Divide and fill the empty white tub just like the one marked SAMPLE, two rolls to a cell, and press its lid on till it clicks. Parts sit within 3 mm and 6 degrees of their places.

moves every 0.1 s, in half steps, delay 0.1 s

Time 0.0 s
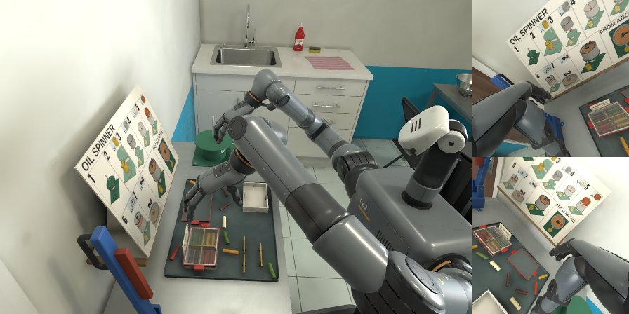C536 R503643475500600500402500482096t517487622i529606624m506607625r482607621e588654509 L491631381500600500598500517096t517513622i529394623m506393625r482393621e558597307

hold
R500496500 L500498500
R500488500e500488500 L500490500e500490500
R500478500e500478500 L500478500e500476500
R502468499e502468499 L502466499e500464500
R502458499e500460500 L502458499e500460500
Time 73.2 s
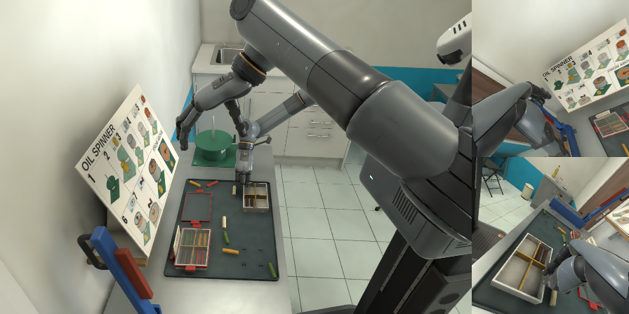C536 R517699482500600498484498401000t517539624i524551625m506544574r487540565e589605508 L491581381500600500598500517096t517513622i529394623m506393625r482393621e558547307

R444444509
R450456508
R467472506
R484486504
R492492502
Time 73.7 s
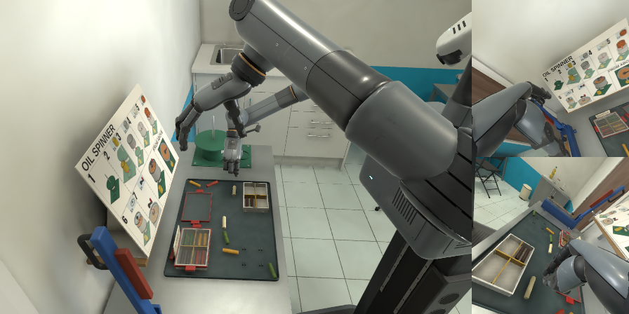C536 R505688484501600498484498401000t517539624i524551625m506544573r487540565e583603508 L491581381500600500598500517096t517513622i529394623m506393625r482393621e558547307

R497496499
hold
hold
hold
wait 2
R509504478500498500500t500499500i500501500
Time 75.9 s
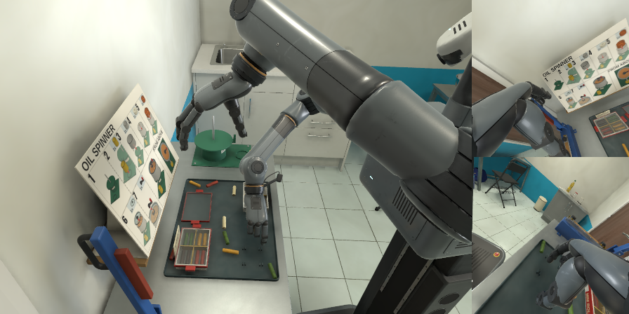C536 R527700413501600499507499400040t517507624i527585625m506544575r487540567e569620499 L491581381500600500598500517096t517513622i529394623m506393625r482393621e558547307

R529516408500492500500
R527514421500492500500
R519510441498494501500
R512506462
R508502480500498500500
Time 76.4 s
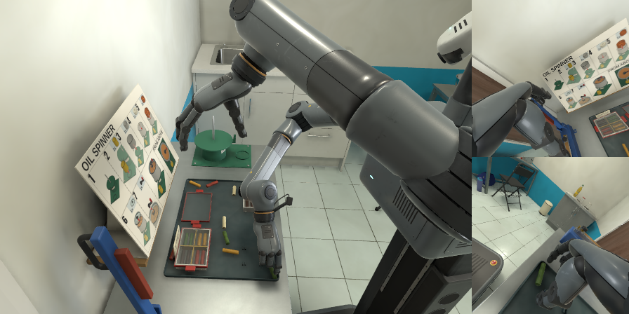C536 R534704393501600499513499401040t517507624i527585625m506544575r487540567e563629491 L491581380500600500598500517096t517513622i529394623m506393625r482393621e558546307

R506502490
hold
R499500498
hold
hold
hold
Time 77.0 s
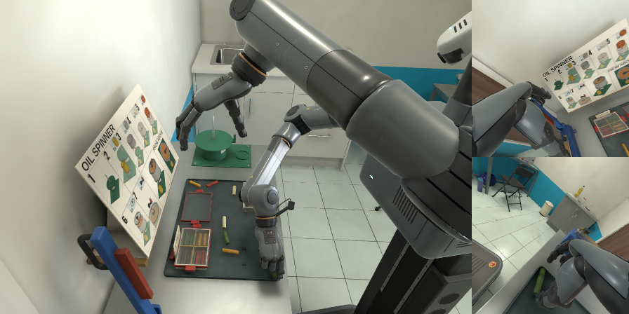C536 R535705390501600499514499401040t517507624i527585625m506544575r487540567e561630489 L491581381500600500598500517096t517513622i529394623m506393625r482393621e558546307

R499506503
R498514505498502501500
R498514505
R499510503
R500506500
R500504500
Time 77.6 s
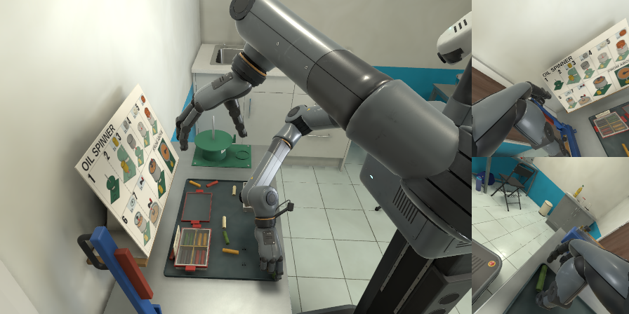C536 R534707391501600498513498401040t517507624i527585625m506544575r487540567e563631489 L491581381500600500598500517096t517513622i529394623m506393625r482393621e558546307

R498500505
R497498508
R497498511
R497500513
R497502513
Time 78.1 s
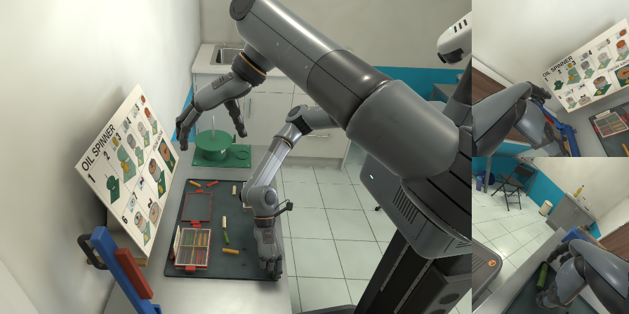C536 R534708393501600498513498401040t517507624i527585625m506544575r487540567e563631490 L491581381500600500598500517096t517513622i529394623m506393625r482393621e558546306

R497502511
R497502511
R497504513
R498504510
R497502508
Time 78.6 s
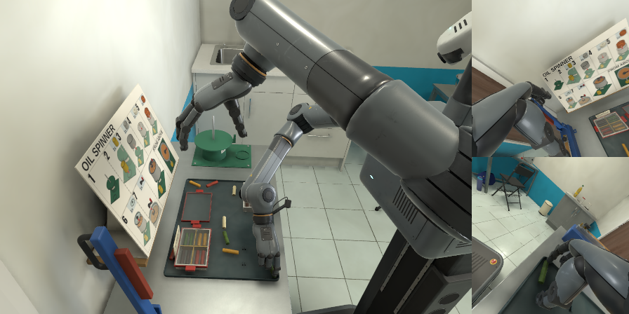C536 R533708396501600498513498401041t517507624i527585625m506544575r487540567e565630491 L491581380500600500598500517096t517513622i529394623m506393625r482393621e558546306

R498500505
R498500505
hold
hold
hold
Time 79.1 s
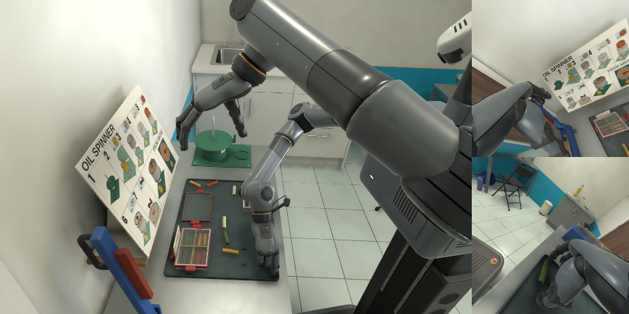C536 R533708397501600498513498401041t517507624i527585625m506544575r487540567e565629492 L491581381500600500598500517096t517513622i529394623m506393625r482393621e558546306

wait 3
R503502496502504499500
R505504493502508499500
R505504493i500499501
R504504495
R502504499502502499500
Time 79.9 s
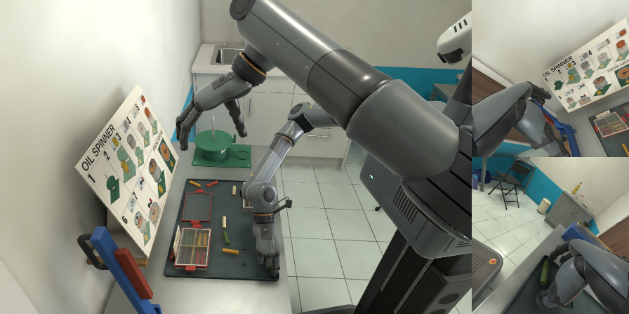C536 R533709396501600498510498400040t517507624i527584625m506544575r487540567e565630491 L491581381500600500598500517096t517513622i529394623m506393625r482393621e558546307

Ri500501500
Ri500502500
Rt500501500i500499500
R502504499t500504500i500497500
hold
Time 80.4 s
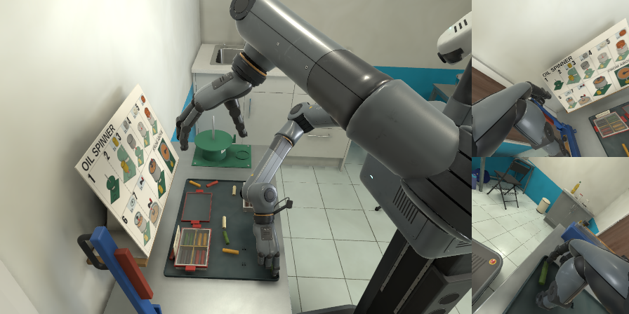C536 R533709396502600499509499400039t517508624i527583625m506544575r487540567e565630491 L491581381500600500598500517096t517513622i529394623m506393625r482393621e558546307

Rt500504500i499496500
Rt500503500i499496500
Rt500503500i499495500
Rt500503500i500500499
Rt500503500
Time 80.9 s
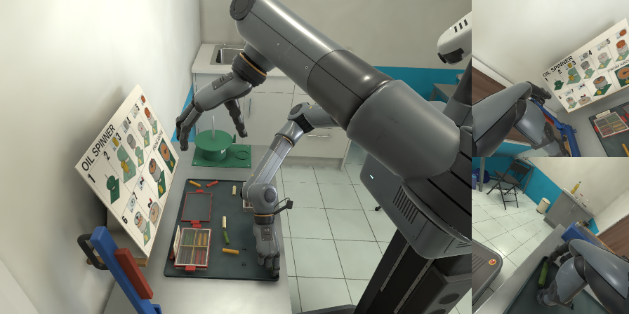C536 R533709396502600499509499400032t517514624i527581625m506544575r487540567e565630491 L491581380500600500598500517096t517513622i529394623m506393625r482393621e558546306

Rt500504500
Rt500504500
Rt500504500
Rt500503500
Rt500503500i500500501
Rt500503500
Rt500503500
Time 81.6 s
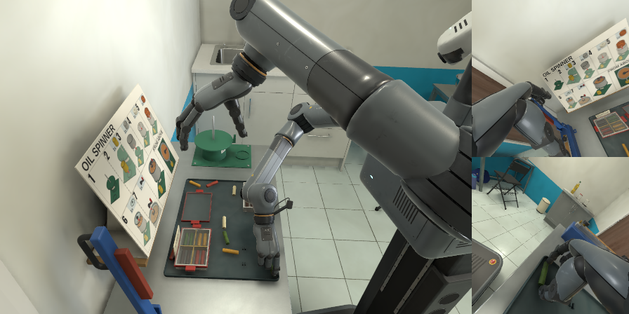C536 R533709396502600499509499400026t517520624i527582625m506544575r487540567e565630491 L491581381500600500598500517096t517513622i529394623m506393625r482393621e558546307

Rt500503500
Rt500503500
Rt500503500
Rt500503500
Rt500503500
Rt500504500
Rt500499500i500499500r500500499
Rm500500499
Rr500500498
Rt500500499i500498500m500500498
hold
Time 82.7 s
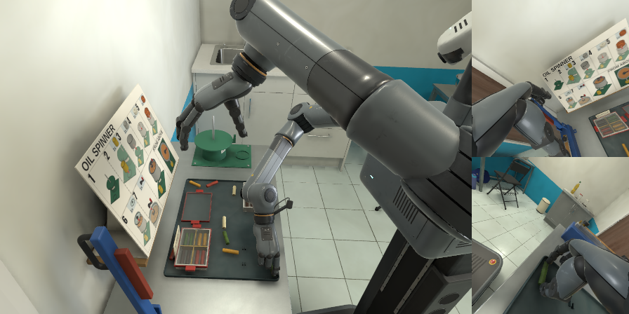C536 R533709396502600499509499400022t517524623i527582625m506544573r487540565e565630491 L491581380500600500598500517096t517513622i529394623m506393625r482393621e558546307

Rt500501500
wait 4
R500500500500500500500
hold
hold
hold
R500500500
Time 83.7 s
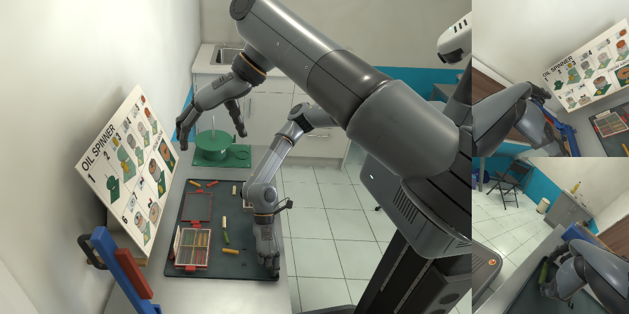C536 R533709396502600498509498400021t517525624i527581625m506544573r487540565e565630491 L491581381500600500598500517096t517513622i529394623m506393625r482393621e558546307

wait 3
Ri500499500
hold
Rt500499500i500501500
Rt500498500i500502500
Rt500497500i500503500
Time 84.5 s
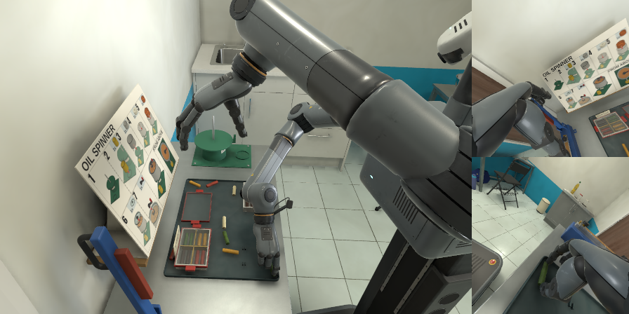C536 R533708396502600499509498400022t517524624i527582625m506544573r487540565e565630491 L491581381500600500598500517096t517513622i529394623m506393625r482393621e558546307

Rt500497500i500504500
Rt500491500i501507500
Rt500488500i501507500m500500501r500500501
Ri501506500m500500502
Ri500504500
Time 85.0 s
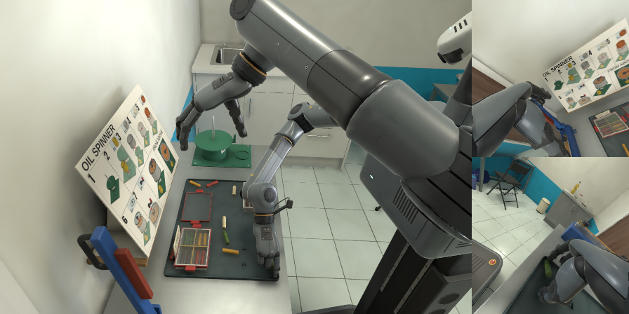C536 R533708396502600499509498400037t517514624i527589625m506544573r487540565e565630491 L491581381500600500598500517096t517513622i529394623m506393625r482393621e558546307

R500502500r500500501
R501506502t500499500
R501510502t500503500i500501500
hold
Rt500502500
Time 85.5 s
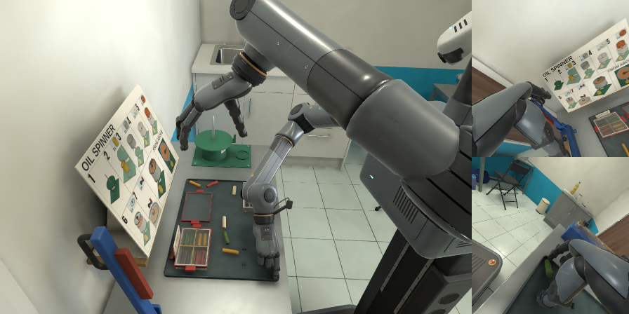C536 R533709396502600498509498400041t517511624i528593625m506544575r487540567e565630491 L492581381500600500598500517096t517513622i529394623m506393625r482393621e558546307

Rt500502500
Rt500501500
hold
hold
hold
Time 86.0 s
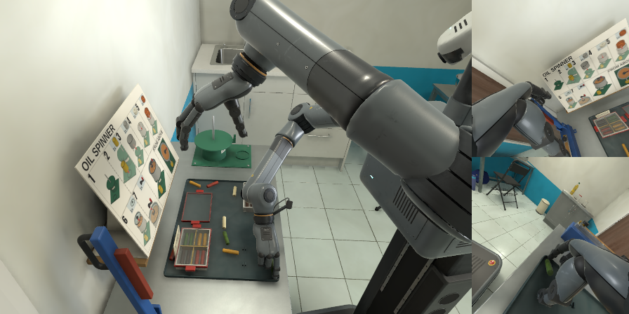C536 R533709396502600497509497400039t517513624i528594625m506544575r487540567e565630491 L492581381500600500598500517096t517513622i529394623m506393625r482393621e558546306

hold
Rt500497500i500498500
Rm500500499r500500499
hold
hold
Rm500500499r500500499
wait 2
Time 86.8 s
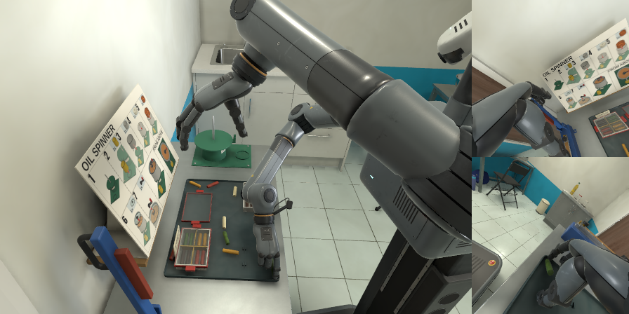C536 R533709396502600497509497400042t517510624i528594625m506544573r487540565e565630491 L492581381500600500598500517096t517513622i529394623m506393625r482393621e558546306

hold
hold
hold
hold
hold
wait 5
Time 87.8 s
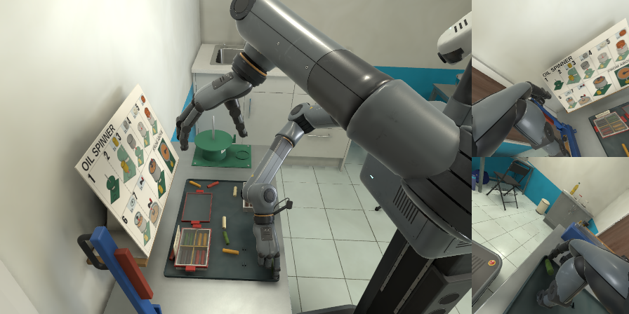C536 R533709396502600497509497400042t517510624i528594625m506544573r487540565e565630491 L492581381500600500598500517096t517513622i529394623m506393625r482393621e558546307

hold
hold
hold
hold
hold
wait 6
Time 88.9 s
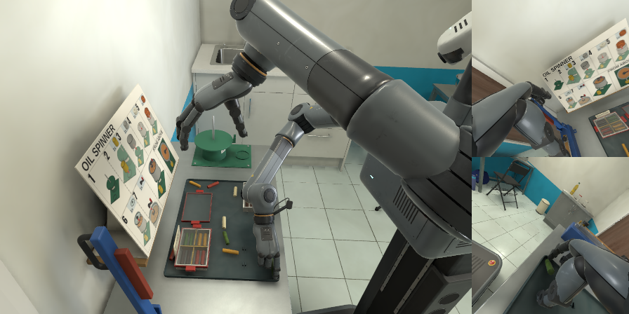C536 R533709396502600497509497400042t517510624i528594625m506544573r487540565e565630491 L492581381500600500598500517096t517513622i529394623m506393625r482393621e558546307

hold
hold
hold
hold
hold
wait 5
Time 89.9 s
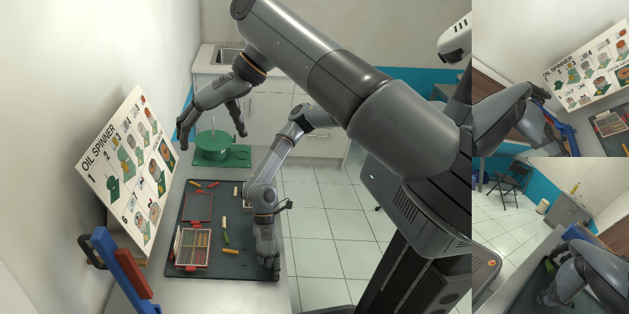C536 R533709396502600497509497400042t517510624i528594625m506544573r487540565e565630491 L492581381500600500598500517096t517513622i529394623m506393625r482393621e558546307

hold
hold
hold
hold
hold
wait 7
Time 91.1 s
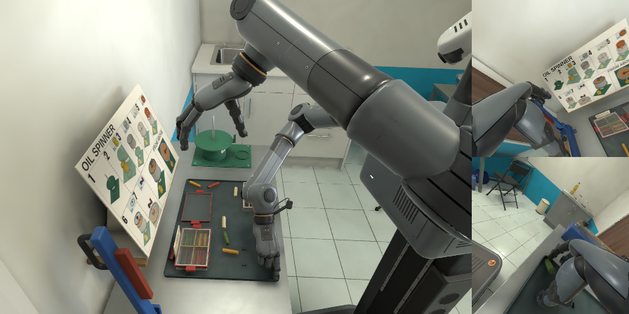C536 R533709396502600497509497400042t517510624i528594625m506544573r487540565e565630491 L492581381500600500598500517096t517513622i529394623m506393625r482393621e558546307

hold
hold
hold
hold
hold
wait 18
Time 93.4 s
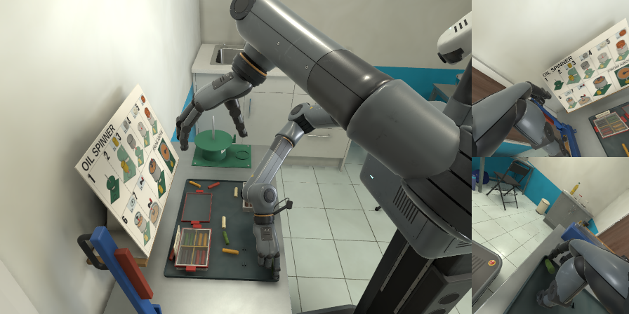C536 R533709396502600497509497400042t517510624i528594625m506544573r487540565e565630491 L492581381500600500598500517096t517513622i529394623m506393625r482393621e558546307

hold
hold
hold
hold
hold
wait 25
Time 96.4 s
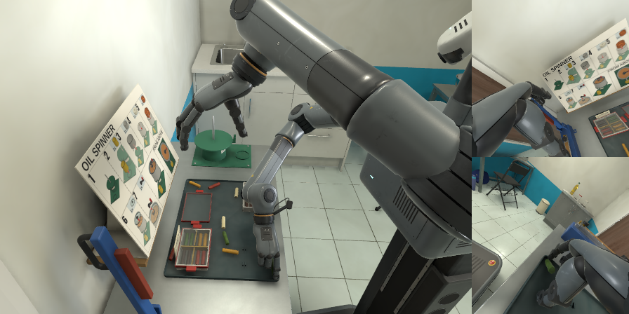C536 R533709396502600497509497400042t517510624i528594625m506544573r487540565e565630491 L492581381500600500598500517096t517513622i529394623m506393625r482393621e558546307

hold
hold
hold
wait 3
R501504502t500497500
R501502502
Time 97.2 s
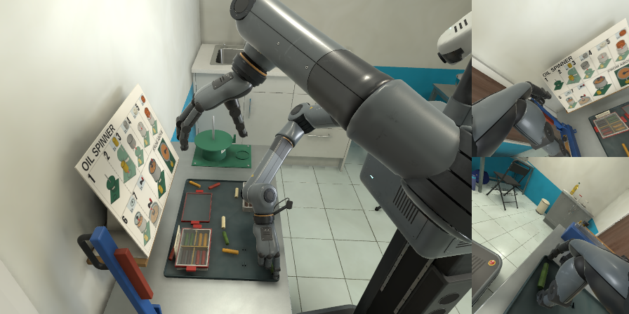C536 R533709396502600498509497400042t517510624i528594625m506544573r487540565e565630491 L492581381500600500598500517096t517513622i529394623m506393625r482393621e558546307

R501498502t500497500
R500496500
R500492500
R500488500
R500486500t500498500i500497500m500500502r500500502
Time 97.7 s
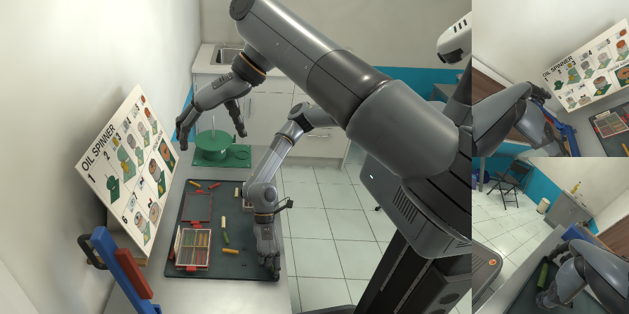C536 R534708396502600499509498400044t517507624i528592625m506544573r487540565e565629492 L491581381500600500598500517096t517513622i529394623m506393625r482393621e558546307

R500486500t500499500i500498500r500500501
R500490500m500500501
Rt500499500i500497500r500500501
Ri500498500r500501500
Ri500498500m500500499r500500499
Ri500498500m500501500r500500499
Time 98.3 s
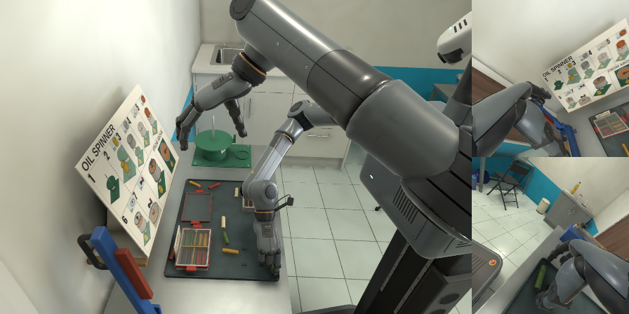C536 R534705396502600499509499400043t516506624i527587625m506544574r487540566e565628492 L491581381500600500598500517096t517513622i529394623m506393625r482393621e558546307

Rm500500499
hold
Rm500500501r500500501
Rm500500501
hold
Rt501501500i500498500
R502498499t501499500
R504498498500502500500m500500499r500500499
Rt500499500m500500501r500500501
Ri500499500m500500499r500500499
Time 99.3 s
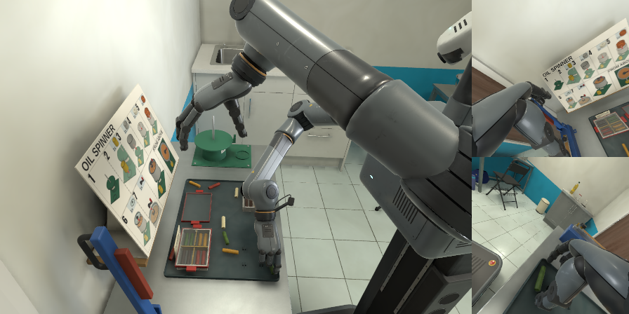C536 R534705396502600499508499400043t517505624i527585625m506544574r487540566e565628492 L491581381500600500598500517096t517513622i529394623m506393625r482393621e558546307

hold
Ri500499500
Ri500501500m500500501r500500501
Ri500499500m500500501r500500501
Rm500499500r500500499
Ri500499500m500500499r500500499
Rr500500499
R500504500m500500499
R502508499500502500500
R501512497
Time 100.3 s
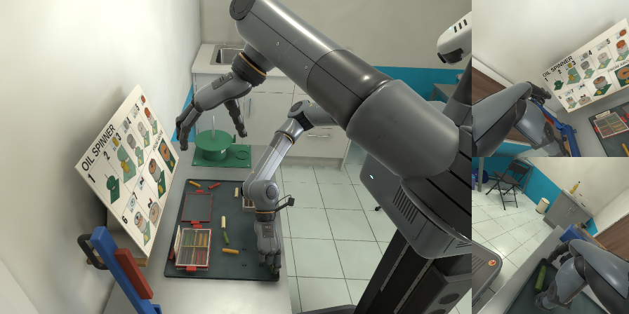C536 R534706396502600499507499400042t517505624i527584625m506544573r487540565e565628492 L491581381500600500598500517096t517513622i529394623m506393625r482393621e558546307

R501512497498502501500
R502510499
R500508500
R500508500
hold
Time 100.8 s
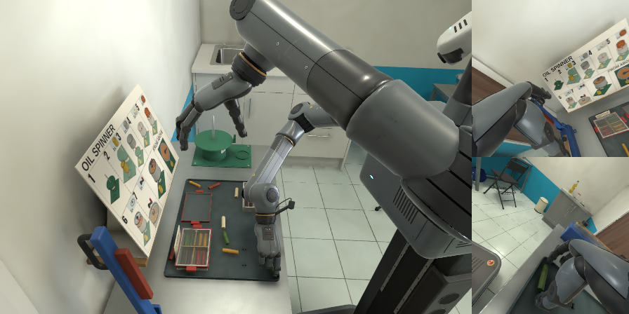C536 R534709396501600498506498400042t517505624i527584625m506544573r487540565e566630492 L491581381500600500598500517096t517513622i529394623m506393625r482393621e558546307

hold
Ri500499500
Rt500503500i500495500m500500502r500500501
hold
Rt500503500i500495500
Rt500503500i500495500r500500501
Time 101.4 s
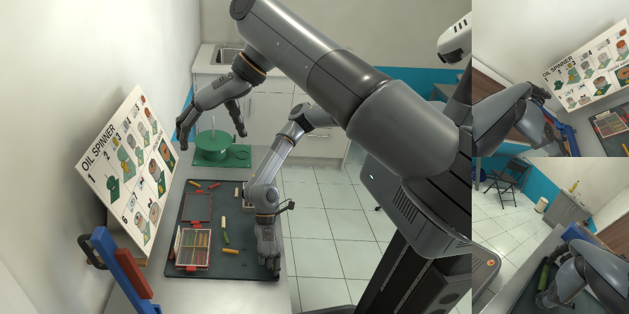C536 R534709396501600498506498400037t517507624i526579625m506544575r487540566e566630492 L491581381500600500598500517096t517513622i529394623m506393625r482393621e558546307

Ri500495500
Rt500503500i500495500
Rt500499500i500499500m500500499r500500499
hold
Ri500501500m500500498
Rt500502500i500499500r500500499
hold
Ri500498500
hold
R498492510
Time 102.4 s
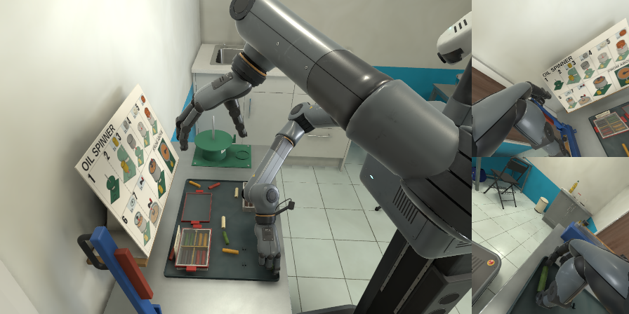C536 R534709396501600498506498400035t517508624i526576625m506544573r487540565e566630492 L491581381500600500598500517096t517513622i529394623m506393625r482393621e558546307

R497478524500502500500
R492476549500504500500t500502500
R486482574500506500500t500502500i500498500
R484488591500508500500
R486492574t500505500i500495500m500500502r500500502
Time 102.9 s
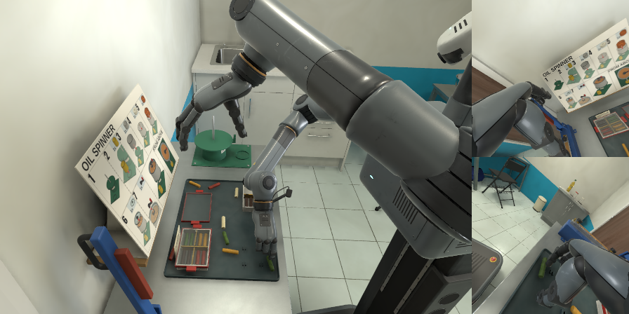C536 R532704408501600498503498400032t517510624i526574625m506544573r487540565e570623498 L491581380500600500598500517096t517513622i529394623m506393625r482393621e558546306

R493496535t500505500i500495500
Rt500505500i500495500r500500501
Rt500505500i500495500
Rt500505500i500495500
Rt500505500i500495500
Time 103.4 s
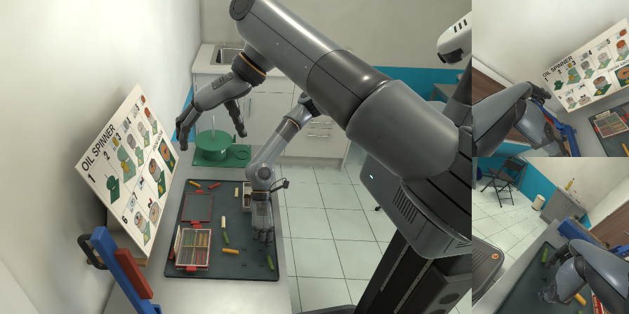C536 R530703415501600498502498400022t517517624i525566625m506544575r487540567e574618501 L491581380500600500598500517096t517513622i529394623m506393625r482393621e558546307

R501500502t500505500i500495500
Rt500505500i500495500
Rt499505500i499494500
Rt499506500i499494500
Rt500506500i500494500
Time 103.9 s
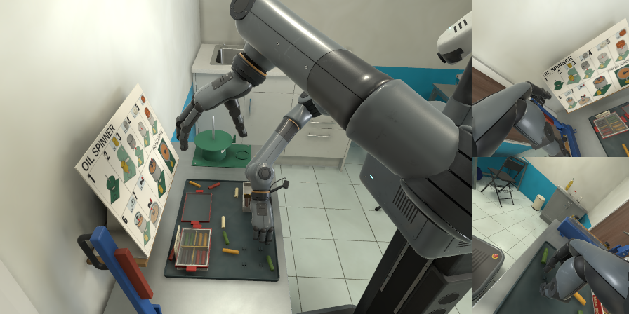C536 R530703415501600498502498400010t517524624i525558625m506544575r487540567e574618501 L491581381500600500598500517096t517513622i529394623m506393625r482393621e558546307

Rt500506500i499494500
Rt500506500i499495500
Rt500506500
R503498492t500502500i501507500
R507498470500498500500t500494500i501515500
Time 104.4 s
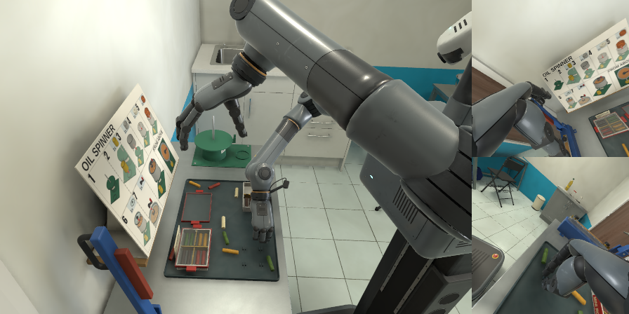C536 R531703415501600498502498400000t517533624i524552625m506544575r487540567e574618501 L491581381500600500598500517096t517513622i529394623m506393625r482393621e558546307

R510496445500496500500t500487500i502521500
R513496428502496499500t500483500i502520500
R514498426502496499500t500482500i502518500
R509506448t500486500i501514500
R505514475500498500500
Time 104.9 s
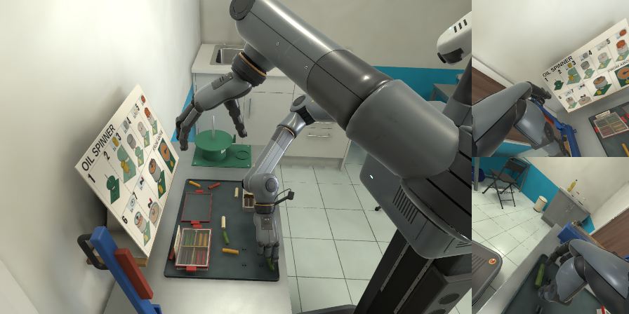C536 R533704399501600499505499400034t517512624i527581625m506544575r487540567e566625495 L491581380500600500598500517096t517513622i529394623m506393625r482393621e558546307

R503512489
R502506495
hold
R500502500
hold
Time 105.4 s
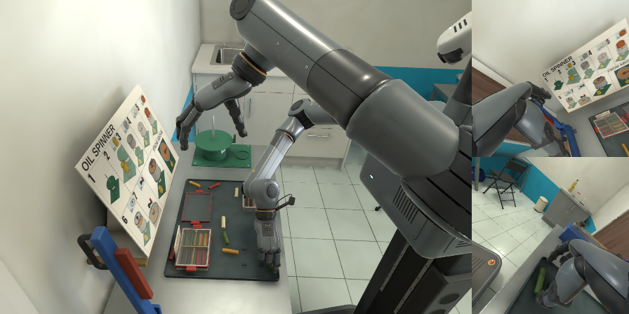C536 R534706397501600499505499400040t517508624i527585625m506544575r487540567e565627493 L491581381500600500598500517096t517513622i529394623m506393625r482393621e558546307

hold
hold
R501506502500498500500
R499514503500496500500
R499516503
R500510500
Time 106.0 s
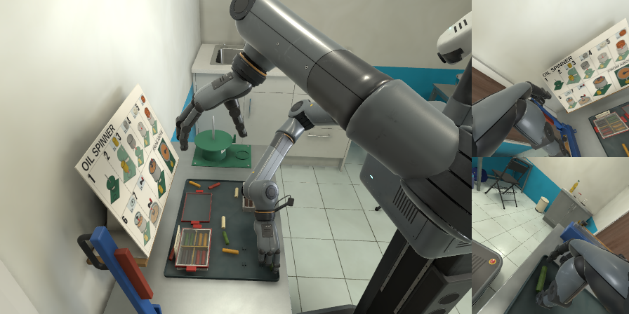C536 R534708398501600499507499400040t517508624i527585625m506544575r487540567e566628493 L491581381500600500598500517096t517513622i529394623m506393625r482393621e558546307

R500508500
hold
R502502499
Rt500502500i500499500
Rt500504500i500496500
hold
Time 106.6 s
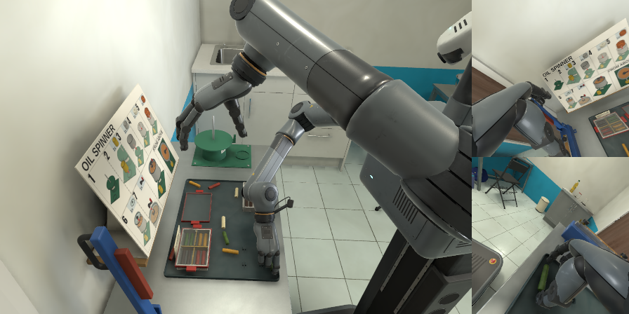C536 R534709398501600499507499400039t517509624i527585625m506544575r487540567e566629492 L491581381500600500598500517096t517513622i529394623m506393625r482393621e558546307

Ri500496500
Ri499496500
Rt500501500i499495500
Rt500498500i500499500
Rm500500499r500500499
Rt500501500i500499500
Rm500500498r500500499
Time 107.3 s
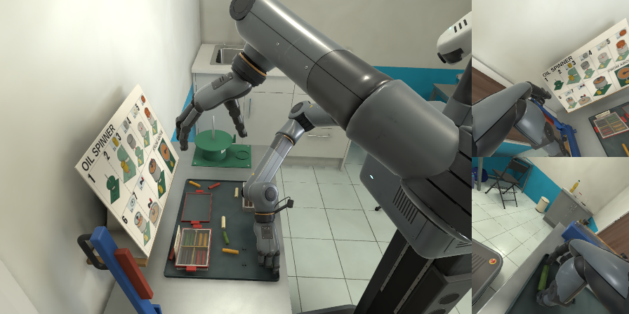C536 R534709398501600499507499400034t517510624i526579625m506544573r487540565e566629492 L491581381500600500598500517096t517513622i529394623m506393625r482393621e558546307

Rr500500499
hold
Ri500498499
hold
hold
Ri500499500
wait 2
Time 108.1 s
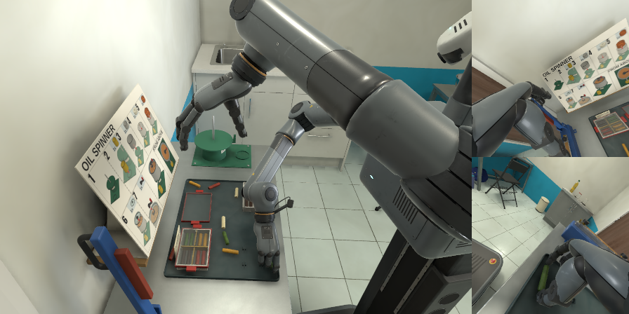C536 R534709398501600499507499400034t517510624i526578625m506544573r487540565e566629492 L491581381500600500598500517096t517513622i529394623m506393625r482393621e558546307

hold
Rt500499500i500500499
Ri500501500
Rt500498500i500502500
hold
Rt500499500i500503500m500500501
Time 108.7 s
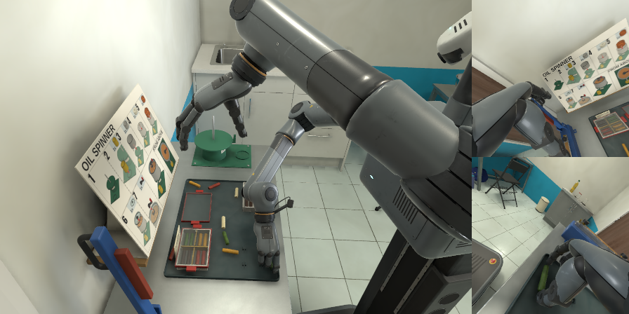C536 R534709398501600499507499400035t516510624i527579625m506544573r487540565e566629492 L491581381500600500598500517096t517513622i529394623m506393625r482393621e558546307

Rt500501500i500503500r500500501
hold
Rt500503499i499495500m500500501r500500502
Rr500500501
Rt500504500
Rt500501500i500499500
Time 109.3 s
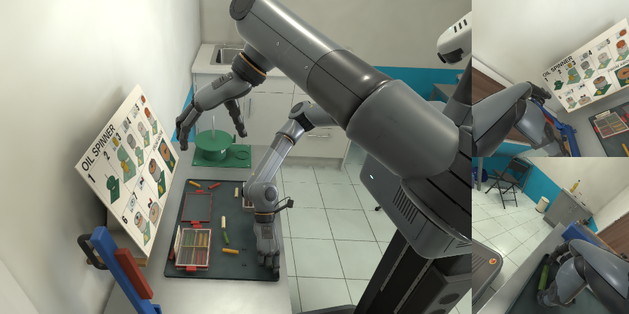C536 R534709398501600499507499400034t516511623i526579625m506544574r487540567e566629492 L491581381500600500598500517096t517513622i529394623m506393625r482393621e558546307

Rm500500499r500500499
hold
Rt501502500
Rr500500499
Ri500499500
Rm500500499
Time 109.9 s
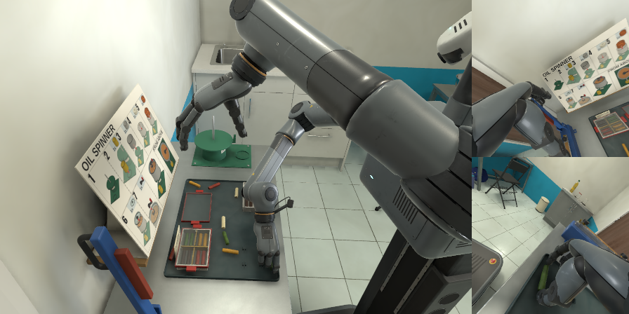C536 R534709398501600499507499400033t517511623i526579625m506544574r487540565e566629492 L491581381500600500598500517096t517513622i529394623m506393625r482393621e558546307

Rt500501500
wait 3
Rt500501500i500501500
Rt500499500
Rt500498500i500502500
Rt500497500i500502500
Ri500503500
Rt500499500m500500501r500500501
Rm500500502
hold
